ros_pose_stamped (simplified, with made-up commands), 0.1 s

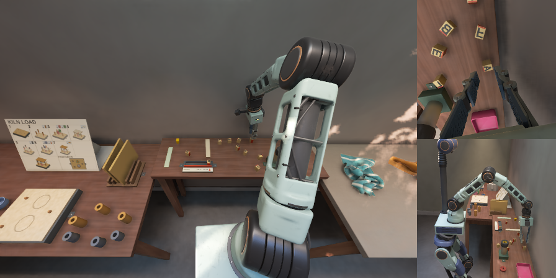R 568 -165 80, 3 -20 -98, 100 5 2, 34. Base. Camera -1 130 659, 68 -4 -73, -6 -100 0
pose: {position: {x: 0.5675, y: -0.1645, z: 0.0800}, orientation: {x: 0.687, y: 0.719, z: -0.064, w: 0.082}}
gripper: {position: 0.0342}
base: {forward: 0.0000, left: 0.0000, turn_left: 0.000}

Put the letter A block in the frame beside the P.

pose: {position: {x: 0.5685, y: -0.1646, z: 0.0770}, orientation: {x: 0.690, y: 0.716, z: -0.065, w: 0.087}}
base: {forward: -0.0001, left: 0.0000, turn_left: 0.000}
